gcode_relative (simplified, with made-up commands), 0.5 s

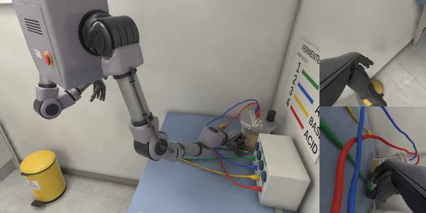R 510 -437 18, 33 -62 -71, 94 30 17, 25, tips 15 27 125, 22 67 125, 5 67 125, -11 40 66, -27 38 59. L 210 307 154, -47 -2 -88, -78 -47 42, 96, tips 15 12 123, 26 -105 124, 5 -106 125, -16 -106 122, -40 -102 103. Base. Camera -289 -712 713, 61 62 -50, 70 -72 -4

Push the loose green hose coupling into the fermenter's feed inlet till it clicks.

T1 G91 G1 X0.0 Y0.4 Z-3.7 A-2.2 B-0.9 C0.2 S10.3
T1 M100 (thumb) -0.4 8.0 0.0
T1 M100 (index) -1.1 -9.1 0.1
T1 M100 (middle) 0.0 -8.0 0.0
